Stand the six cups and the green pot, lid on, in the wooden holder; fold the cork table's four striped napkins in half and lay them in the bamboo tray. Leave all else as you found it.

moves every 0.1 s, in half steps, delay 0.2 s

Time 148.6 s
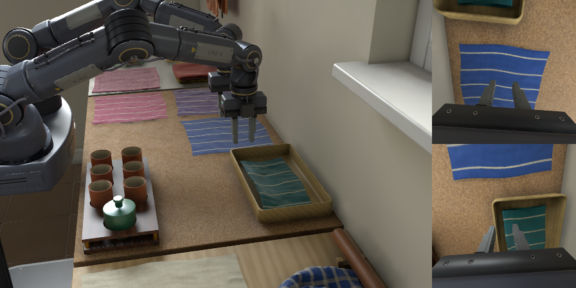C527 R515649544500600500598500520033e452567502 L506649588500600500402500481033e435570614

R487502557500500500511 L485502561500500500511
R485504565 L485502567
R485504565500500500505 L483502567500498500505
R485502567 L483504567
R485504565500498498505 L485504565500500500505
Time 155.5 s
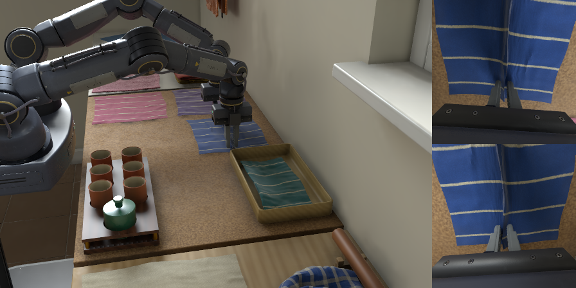C527 R508670579500600500598500520008e456582528 L500670624500600500402500479008e432574636

hold
hold
R496508498
hold
hold
hold
hold
hold
hold
hold
hold
R496506498
hold
R496508498
hold
hold
hold
hold
hold
hold
hold
hold
R496506498
L494510500
R496508498
L494508500
hold
hold
hold
hold
hold
hold
R496506498
hold
R496508498
hold
hold
hold
hold
hold
L494510500
hold
L494508500
hold
hold
R496506498
hold
R496508498
hold
hold
hold
hold
hold
hold
R496506498 L494510500
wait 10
R496498498 L494500500
R496488498 L494490500
R496472498 L496474498
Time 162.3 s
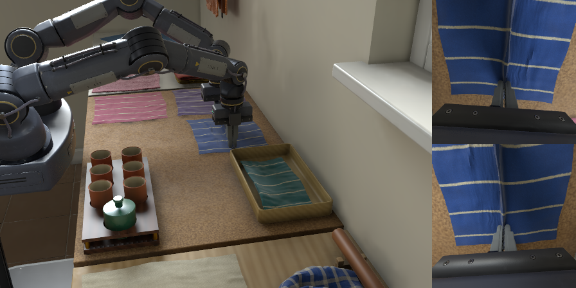C527 R509670579500600500598500520002e456582528 L500670624501600500402501479002e432574636

R496458498 L496458498
R496456498 L498454500500502500500
R498456500 L498456500
R498456500 L500456500
R500456498500502500500 L498456500
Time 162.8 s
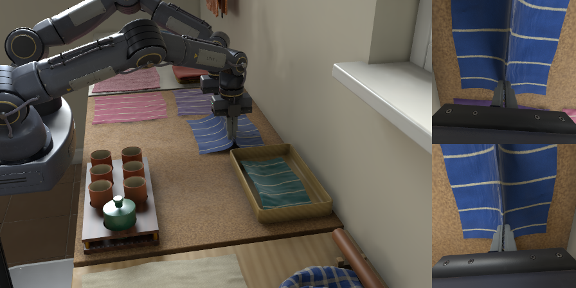C527 R508663579500600500598500520002e455577527 L499663624500600500402500480002e430569636

R498456498 L498454500
R498456498 L498458500
R498456500 L500456500500502500500
R498456500 L498456500
R498456498 L498456498
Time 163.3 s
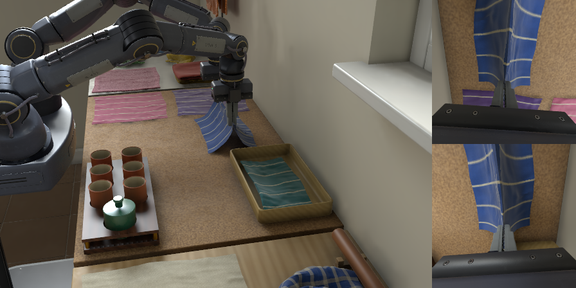C527 R508651578500600500598500519002e453572526 L499652624500600500402500480002e427564636

R496456498 L498456498
R498456494498502500500 L498458496
R498456492 L498456492
R499462484 L499460484
R501466474 L501464476500502502500
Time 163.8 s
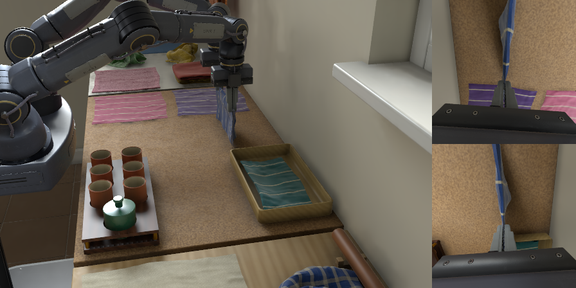C527 R508640578500600500598500519002e451567526 L500641623500600500402500481002e425560636

R502474466 L502472468
R502480462 L502480462500500500500
R500484458 L500486460
R502486458 L502486460
R502488458 L502486458
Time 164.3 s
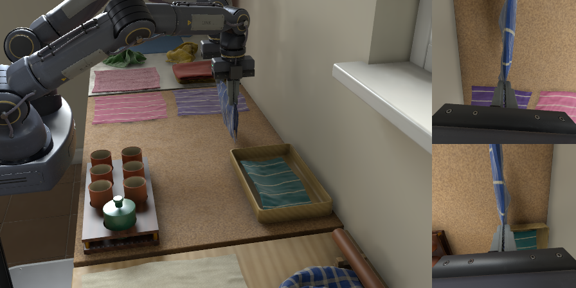C527 R509633571500600499598500519002e450562522 L500633616499600500402499482002e425557632

R502488458 L502488458
R500486456 L500488456
R500486460 L500488460
R502490466 L502490466
R501492476e503504482 L501492478
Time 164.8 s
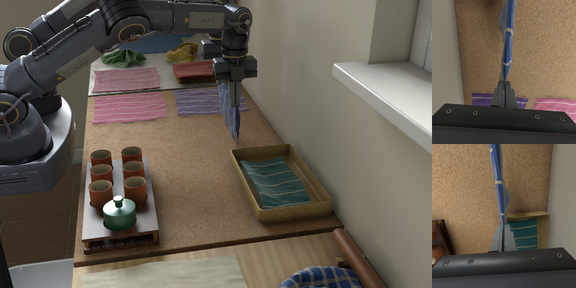C527 R510630560500600499598500519002e448558514 L501631605499600500402499482002e426557626

R499496488 L499496488
hold
hold
hold
hold
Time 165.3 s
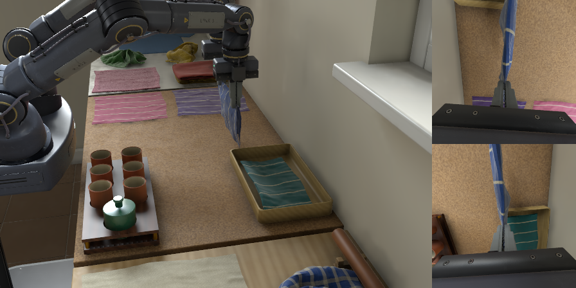C527 R510629556500600499598500519002e448558510 L501629601499600500402499482002e427557623

hold
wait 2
B500497500
B500486500
L498498500 B499470499
B499455499
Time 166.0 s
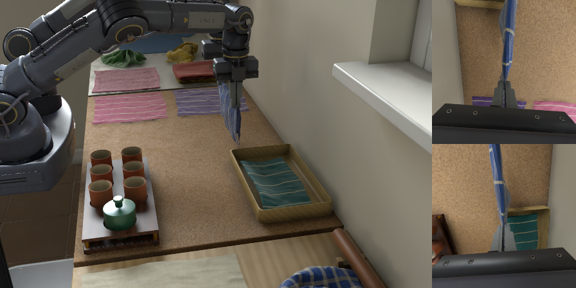C527 R510629556500600499598500519002e448558509 L501629601499600500402499482002e427557623

R499500488502500500500 B499446498
B499441499
L498500500 B499445499
B499453499
B500467498
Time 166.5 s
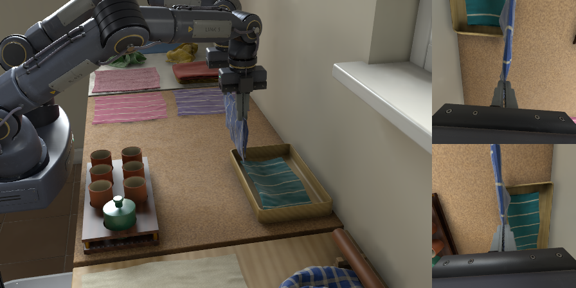C527 R514629532500600500598500518002e451558486 L506629578499600500402499482002e431557600

B500482499
hold
hold
hold
hold
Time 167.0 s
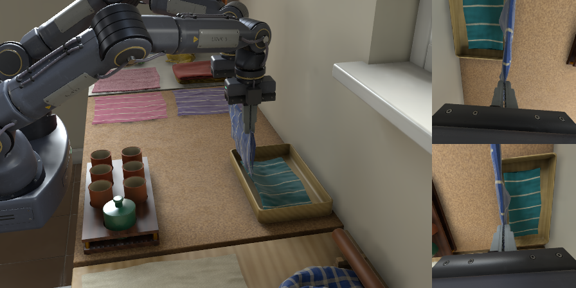C527 R517629517500600500598500518002e454558472 L508630563499600500402499482002e434557586

hold
hold
hold
hold
R504498492500500496500 L504498492500500496500
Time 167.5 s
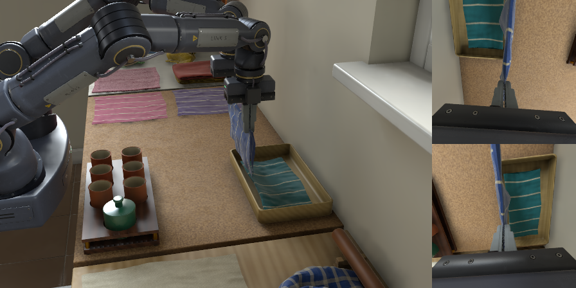C527 R516629518500600500598500518002e454558472 L508629563499600500402499482002e434557586

R513498485500500492500 L513498485502500492500
R523498473503500488500 L521498473503500486500
R530498467503500484500 L528498467503500484500
R532498464503500480500 L532496464505500482500
R532498464505500480500 L534496464505500480500
R534496464505500480500 L534496464503498480500
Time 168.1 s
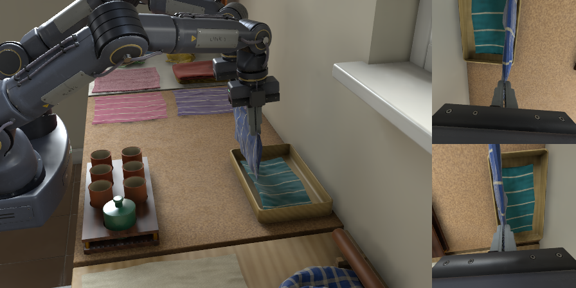C527 R521629513507600501598493518002e453556468 L512629558507600501402507482002e434557582

R536496466505498480500 L534498466503498480500
R538496468503498478500 L536498468505500478500
R538498470503500478500 L538496470505500476500
R541498474505500478500 L539498474505500476500
R545500480505500478500 L545500480505500478500
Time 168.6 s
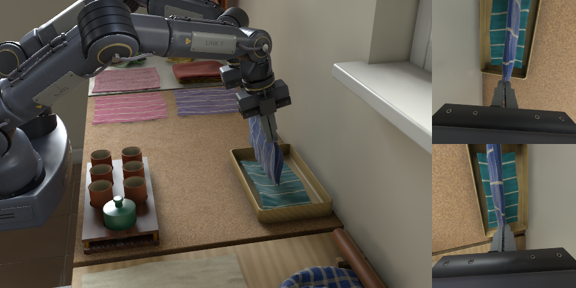C527 R530629504525597505595475518002e450554461 L522629549525597505405525482002e435558575

R547502490505500478500 L547502490503500480500
R548504498503500478500 L548502498503500478500
R548506504503500476500 L548506506505500474500
R546510508505500476500 L544510508505500474500
R536522510505500482500 L536522510503500482500
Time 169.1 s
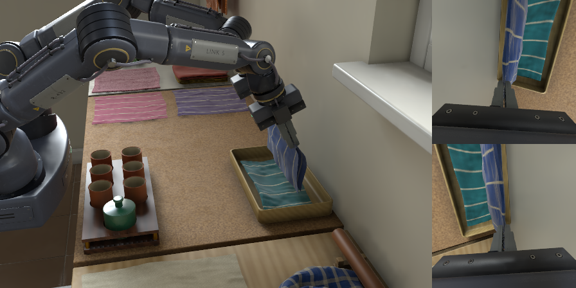C527 R542630499543590508588456517002e451555458 L534630545542590508411543483002e437561569

R526530507 L528530507
R514530505 L514532507
R506522502 L504524502
R498512502 L498512502
hold
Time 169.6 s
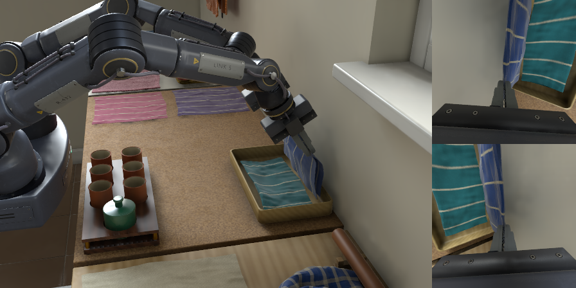C527 R551636501553584510583446516002e454560460 L543636546553584510417554484002e440567567

hold
hold
hold
hold
hold
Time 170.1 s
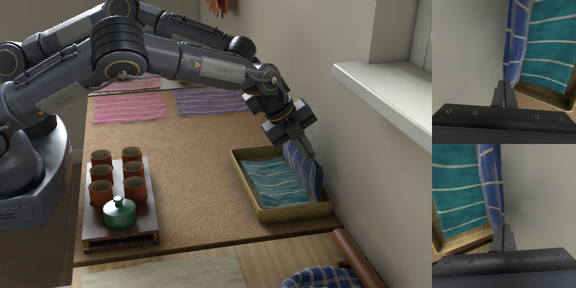C527 R551638501553584510583446516002e455561460 L543638546553584510418554484002e440567567

hold
R498502500 L498502500
R498508500 L498508500
R496516500 L496514502
R494518500 L492518502
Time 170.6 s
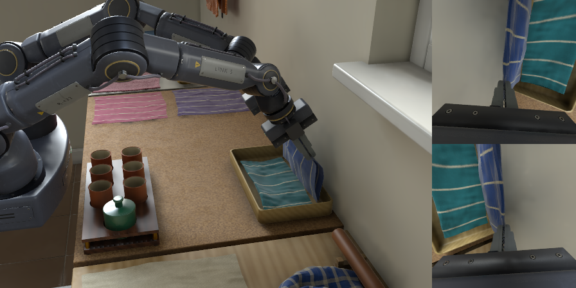C527 R551638501553584510583446516002e455561460 L543638546553584510418554484002e440568567

R486516499498500502500 L486518499500500502500
R480512497498500504500 L480512497500500504500
R476510497498500506500 L474510497500500506500
R476510495500500506500 L474510497500500506500
R476512495500500506500 L476514497498500506500
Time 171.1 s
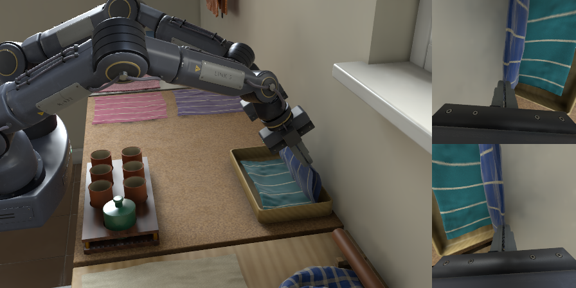C527 R549642500552585510583447516002e455562460 L541642546552585510417553484002e440568567

R476514497498500506500 L478514497498500506500
R478516497498500508500 L478514497498500508500
R478516497498500508500 L478516497500500508500
R478516497498500510500 L478518497500500510500
R478516497498500510500e506514494 L478518497497500512500
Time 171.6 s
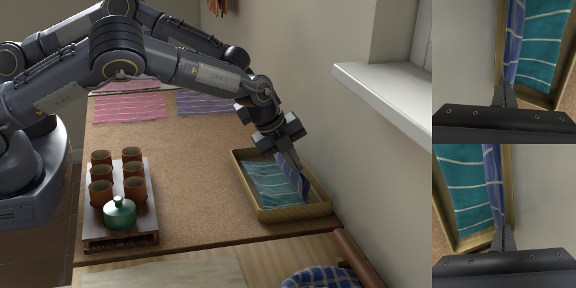C527 R544646499547588509586452517002e454561459 L535646545547588509414548484002e440566568

R480516497498500510500 L480516499495500512500
R480516497497500512500 L478516499498500510500
R480516497497500512500 L478516497498500510500
R478518497498500510500 L478516497497500512500
R478518497498500510500 L480518497497500512500
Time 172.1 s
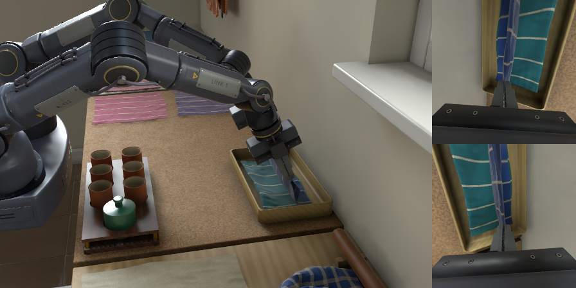C527 R539651498539592507590461517002e455563458 L531651544539592507410539483002e440568569

R480518497497502512500 L480518497500500510500
R480516497497500512500 L480518497498500510500
R480516497498500510500 L480518499498500510500
R480516497498500510500 L480518499498500510500
R480518497498500510500 L480518497498500510500
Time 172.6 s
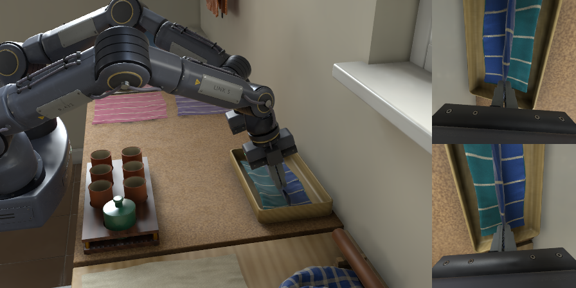C527 R534656497529596505594470518002e456565458 L526656543529595506406530483002e442570569

R480518497498500510500 L480518497497500512500
R480518497498500510500 L480518497497500512500
R482518497498500510500 L480518499498500510500
R484518497498500510500 L484516499498500508500
R486514499498500508500 L486516499500500508500
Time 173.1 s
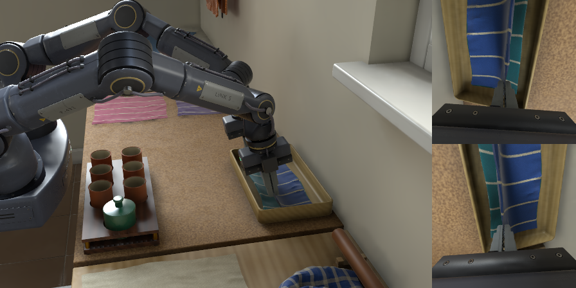C527 R530661496520598503596479518002e457568458 L521661542520598504404520482002e443574570

R490510500500500506500 L490512500500500506500
R494504500 L492504500
hold
hold
hold
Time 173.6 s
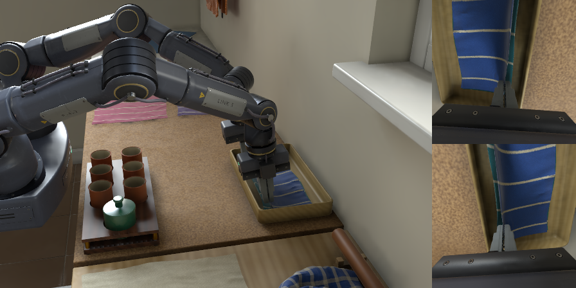C527 R527665496514599503597486518002e459570459 L519665541514599503403514482002e444576570

R498498502498500500518 L498498502500500500518
hold
R498498502500500500500
R498498500
hold
hold
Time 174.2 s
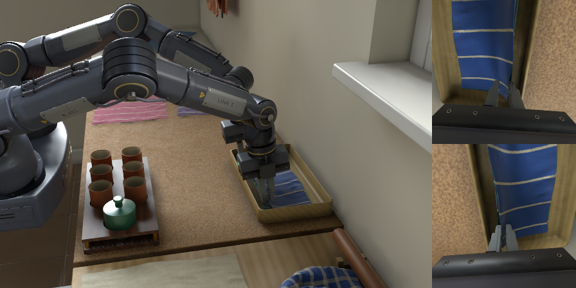C527 R527665496514599502597486519015e459570459 L519665541514599503403514482020e444576570

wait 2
R496490502 L496490500500500502500
R494480502500500502500 L494482500
R492466502500500504500 L494468500498498504500
R492460500498500506503 L492460502498498506503
R492456500498500508500 L492456500498500508500
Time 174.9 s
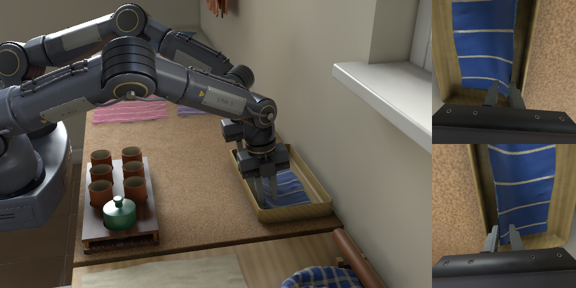C527 R527663496513599503597486519020e458569459 L518663541513599503403513482020e444576570

R490458501498500510507 L488458499498500510507
R484462505498500510500 L484462507498500510500
R477468515498500510510 L477468515498500510510
R473476523 L473478523
R471486529500500504504 L469488528500500504503
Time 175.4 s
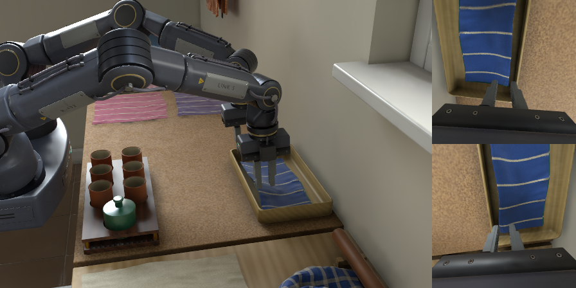C527 R525653496506600501598494519020e457566460 L516653542506600501402506481027e443573570

R469494528 L468494530
R466494530500500502503 L466494530
R466494532 L466494530
R468496530500500502503 L468494532500500502505
R468496530 L468496530
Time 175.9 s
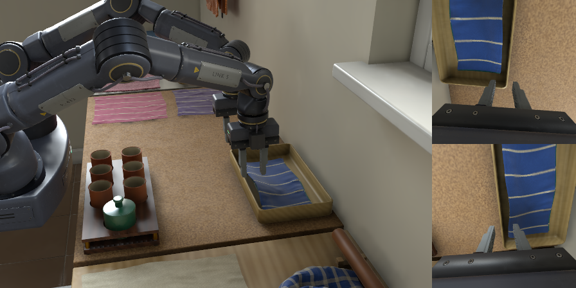C527 R518650503502600500598497519035e455562462 L509650548503600501402503481033e439565577

R468494530 L468496530500500502503
R468494530 L468494530
R468496530500500502505 L468494530500500502500
R466496530e500498510 L468496530
R469494528e500498508 L469496528498500502504
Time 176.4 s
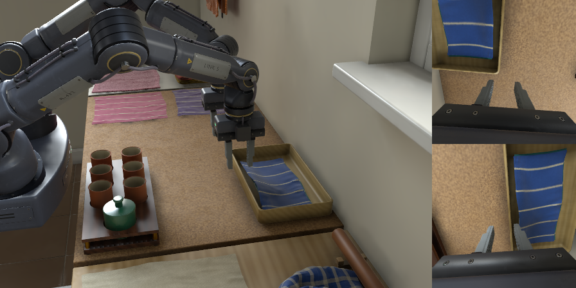C527 R510649511502600500598498519038e454558465 L502649556501600500402501481041e435558585

R475496525 L473496523
R481496517 L481496517
R490498509 L490498509
hold
hold
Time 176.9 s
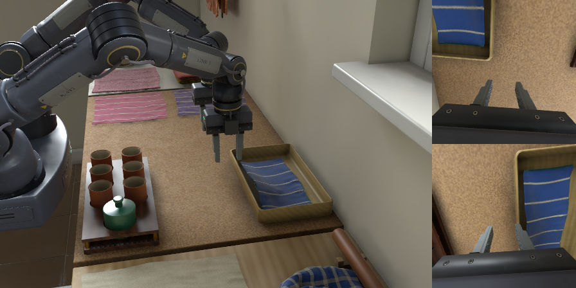C527 R504648518501600500598499519043e453557467 L495648563500600499402500481045e430554590

hold
hold
hold
L498498498
hold
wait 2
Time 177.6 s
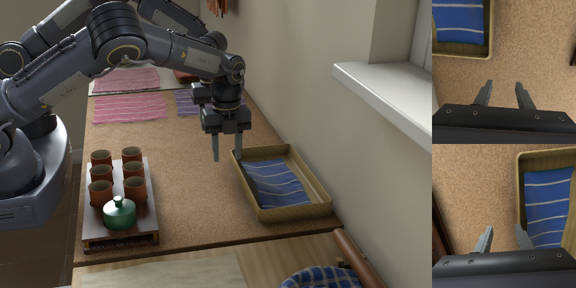C527 R503648518501600500598499519043e453557467 L495648563500600500402500481045e430553591

B500503500
B500513500
B500527499
R496498506498500500500 L498498506500500500500 B500540499
B499551499
B499560500
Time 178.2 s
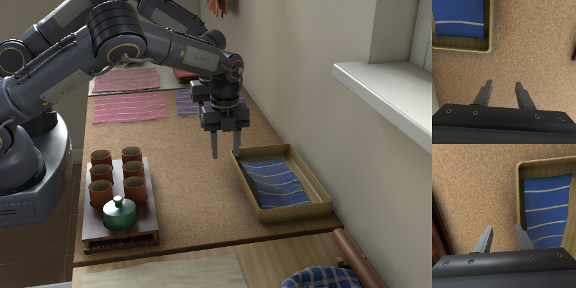C527 R502648524500600501598499519043e452557472 L494648569500600500402500481045e429553596

B499565499
B500566499
L498500500 B499564499
B499558500
B499547500
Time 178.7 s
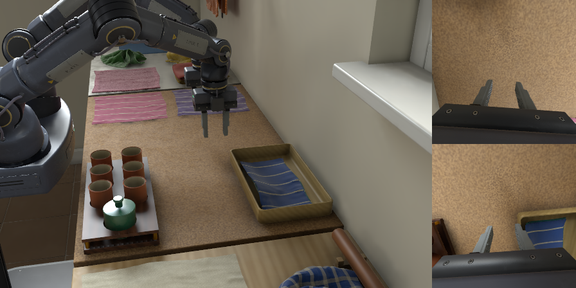C527 R496648555500600500598500518043e446557501 L488648600500600500402500481045e424553624

B500537500
B500523500
hold
hold
hold
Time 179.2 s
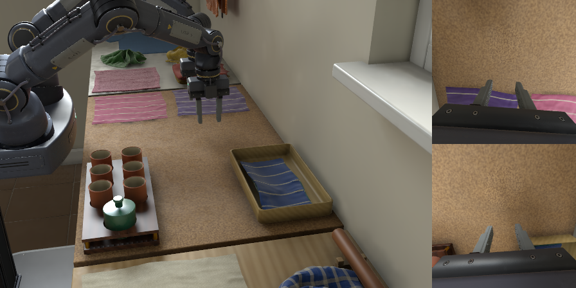C527 R492648575500600499598500518043e441557524 L484648620500600500402500481045e419553647

hold
hold
R488498509 L488498509
R475500517 L475500517
R460500530 L460500530
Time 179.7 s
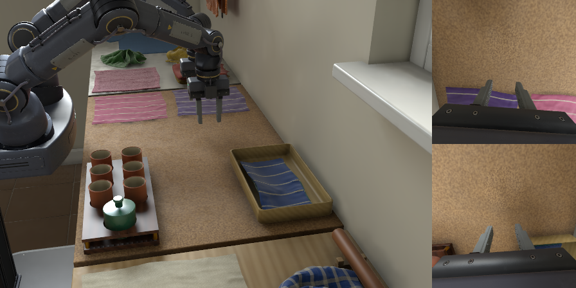C527 R492648575500600500598500518043e441557524 L484648619500600500402500481045e419553647

R452500540500500500503 L452500540500500500503
R448500543 L448500543
R448500543 L448502543
R448500541 L446502543
R448500541 L448500543
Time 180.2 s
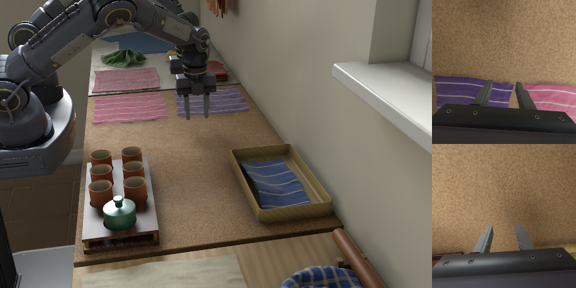C527 R482649584500600500598500518044e440554527 L473649629500600500402500481048e413548653

R446502543 L448500543
R448502543 L448500541
R448500543 L446500541
R448500541500500500503 L448500541500500500503
R446500541 L446500543
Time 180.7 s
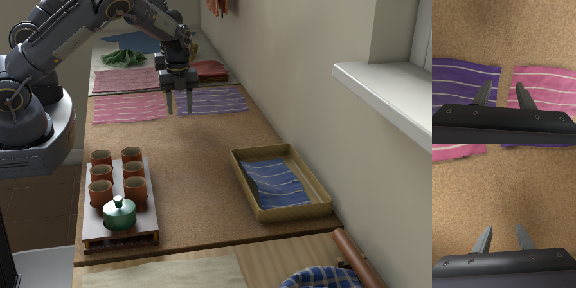C527 R469649595501600500598500518046e437551534 L460649640500600500402500481048e403542661

R448502541500500500504 L448500541
R448500541 L448500541
R448500541500500500503 L448502543500500500504
R448500543 L446502543
R446502543 L446500541
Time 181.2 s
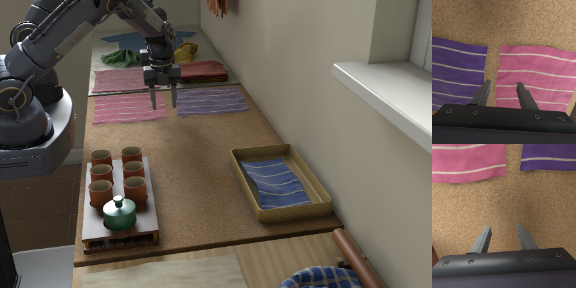C527 R456650606501600499598500518052e435549543 L447650651500600500402500482052e393537666

R448502541 L448500541
R448500539502498502500e495506530 L450500542
R448500541e494506532 L448500541
R448500539500500500503e490504536 L448500541500500500503
R448500541 L446500541
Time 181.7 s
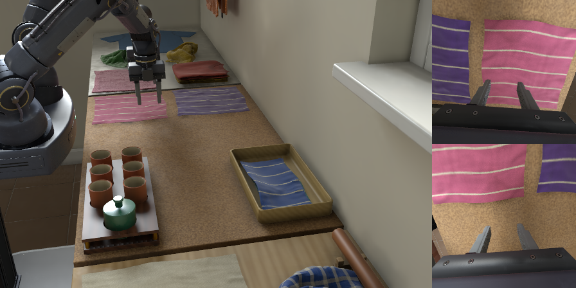C527 R442650618500600500598500519052e432548552 L434650663500600500402500482052e382534670

R448500541500500500504 L446502541502498502504
R448506541 L448504539
R450512540 L450512540500500500500
R458528534 L456528534
R469542524 L469542526
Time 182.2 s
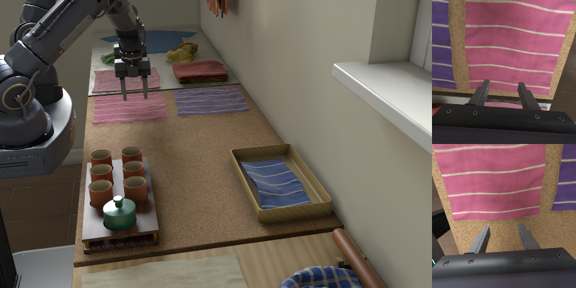C527 R429651629500600499598500519056e429550563 L421651674500600500402500481056e373531672

R481556513 L481554513
R490560503 L490560503
R496550498 L496550498
R498536498 L498536498
R500518498 L500518498
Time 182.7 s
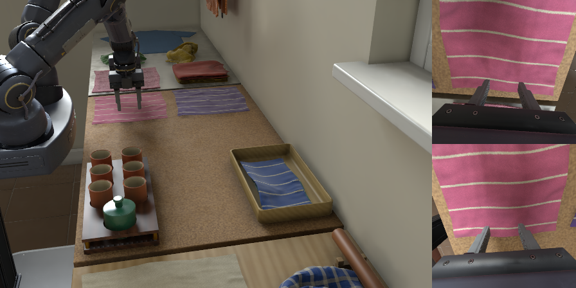C527 R424664634500600499598500519056e428556573 L415664679500600499402500481056e376536677

hold
hold
R498498498
hold
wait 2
R498498496
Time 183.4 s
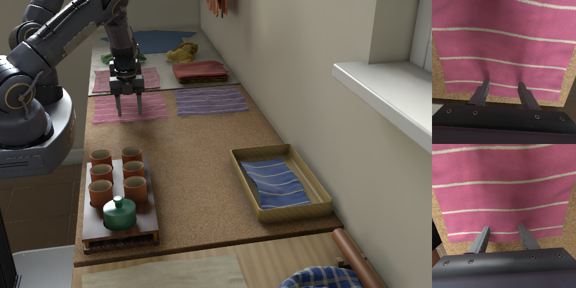C527 R424668634500600499598500519056e428558575 L415668679500600499402500481056e381539679

hold
L498498496
R500500498
hold
R498504498 L498502500
R496510500 L498508500
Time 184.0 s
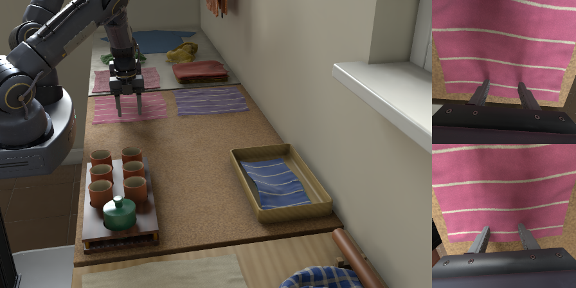C527 R424668634500600499598500519056e428558575 L415668679500600499402500481056e381539679

R496516500 L496514500
R496518502 L496514500
R496514500 L496512500
R496512500 L498510498
R496510500 L498508498
